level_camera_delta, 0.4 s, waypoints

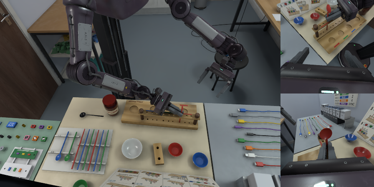R 137 715 451, 85 27 -46, -48 1 -88, 5. L 292 674 567, -57 71 -41, -58 0 81, 110. Base. Camera 831, -7 77 63, 100 9 0

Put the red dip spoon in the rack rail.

R500500500500500500515 L500500500
